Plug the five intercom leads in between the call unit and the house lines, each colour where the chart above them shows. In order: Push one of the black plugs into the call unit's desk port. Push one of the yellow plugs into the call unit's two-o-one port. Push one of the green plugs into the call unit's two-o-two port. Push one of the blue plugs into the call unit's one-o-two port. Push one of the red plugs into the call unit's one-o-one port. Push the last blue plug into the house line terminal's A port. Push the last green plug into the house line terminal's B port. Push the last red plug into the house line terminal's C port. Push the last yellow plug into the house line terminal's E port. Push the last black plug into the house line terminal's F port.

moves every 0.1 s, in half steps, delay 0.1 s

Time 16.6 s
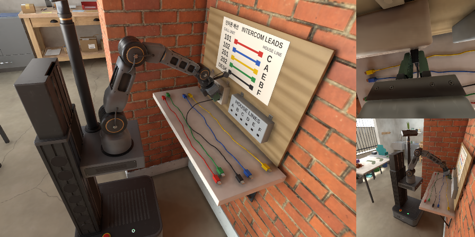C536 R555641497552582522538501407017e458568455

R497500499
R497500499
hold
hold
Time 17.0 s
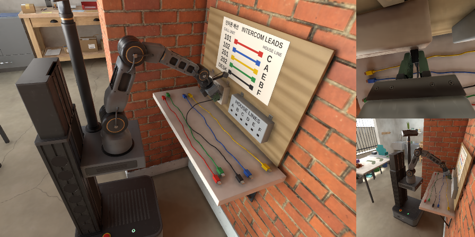C536 R555641497554581522538501407017e457568455

R497500499500500500515
hold
hold
hold
hold
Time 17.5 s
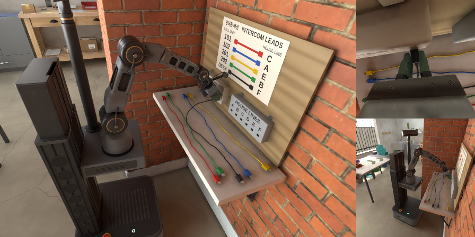C536 R555641497554581522538501407027e457567455

hold
hold
hold
R483476493
R465456490500498500500
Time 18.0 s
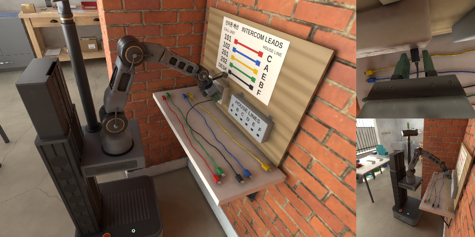C536 R554640497554581522538501407032e455567454

R450454507500490500500
R446470529500478500500
R453488544500460500500
R463498549500444500500
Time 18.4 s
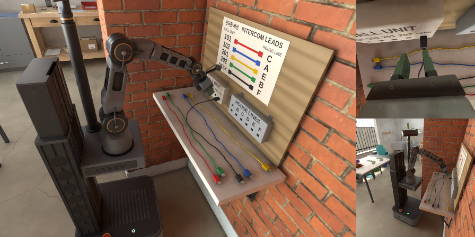C536 R543633501550581531552500415032e447564451

R468506558500438500500
R466510565502436499500
R463512568502434499500
R462512566500434500500
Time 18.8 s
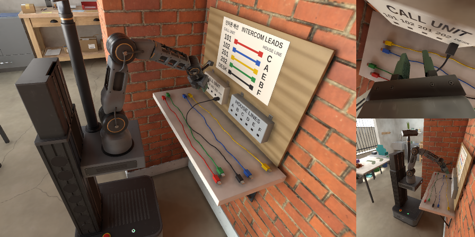C536 R535635514531581550585500448032e450565453

R466514561501436502500
R471518555503436501500
R475528556502434499500
R478536557502436499500
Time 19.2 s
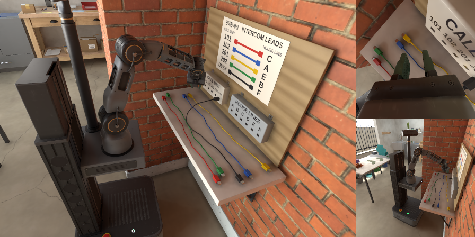C536 R529638527504581559600501493032e458568458

R487548554500442500500
R495556545500450500500
R501552531502460499500
R504542520502470499500
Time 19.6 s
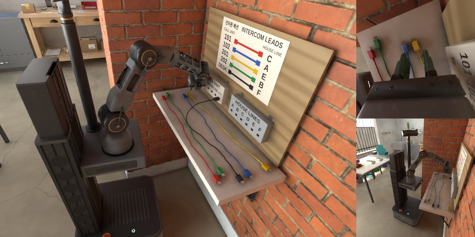C536 R527649537482580557595501530032e470576467

R505526511500482500500
R504514505500490500500
hold
hold
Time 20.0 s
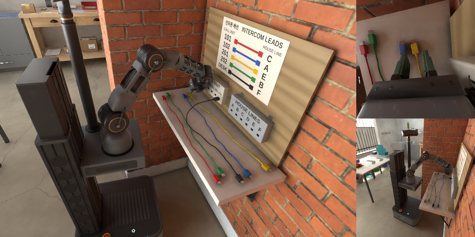C536 R528653538476580555592500539032e474580469

R500500500
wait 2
R494522506500492500492
R490544514499484498500
R489550518
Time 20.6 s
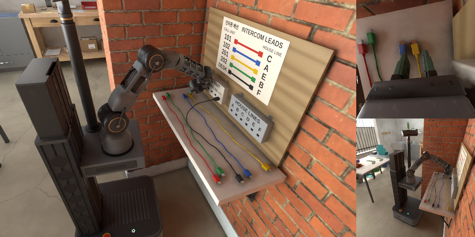C536 R527658540474580553590500544032e475582471

R492538515500496500500
R494524508
R497512505
hold
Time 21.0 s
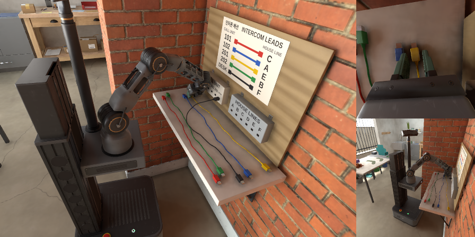C536 R525664542473580553589500546029e477584473

hold
R500500500
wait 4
R500502500500500500476
R499502503
hold
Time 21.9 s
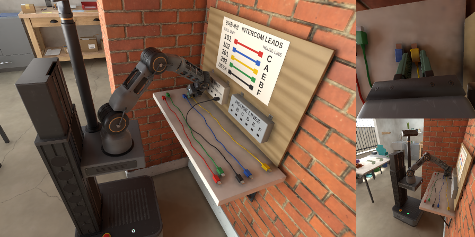C536 R525664542473580553589500546024e477584474

hold
hold
hold
hold
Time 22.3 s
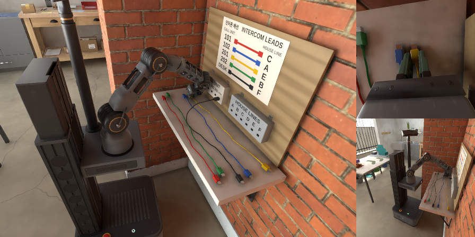C536 R525664542473580553589500546017e477584474

hold
R497472499500512500500
R494442494500526500500
R493422483500540500500
R496424474500550500500
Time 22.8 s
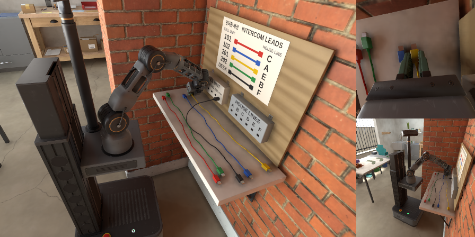C536 R524654541482580557595500530017e470577469

R501442470500556500500
R503462470500560500500
R507474469500562500500
R510476464500564500500
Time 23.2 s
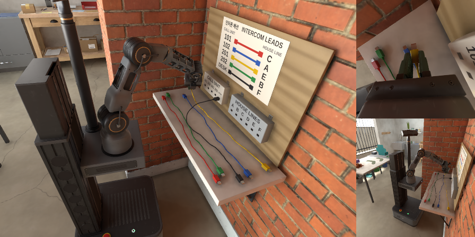C536 R525645535505580560600500492017e457569461

R510480459500564500500
R510482459500564500500
R512484459500564500500
R514488458500564500500
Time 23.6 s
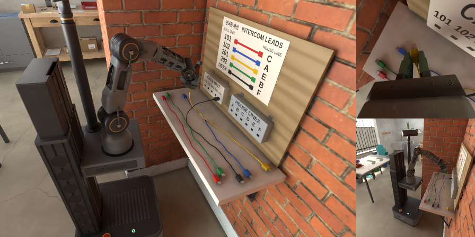C536 R527640525534580549582500443017e448565455

R522494449501564502500
R530500441501562502500
R535504449500556500500
R535508466500548500500
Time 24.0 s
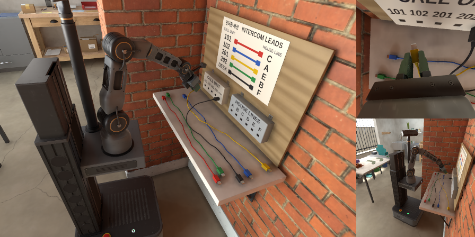C536 R532640515550580532554501416017e445564454

R541510485500530500500
R546510498
R535506504
R518502503
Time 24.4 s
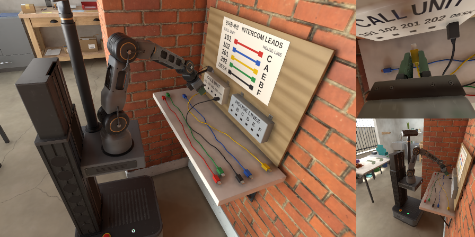C536 R541642513555580523538501407017e451566457

hold
hold
hold
R505496503
R509492503
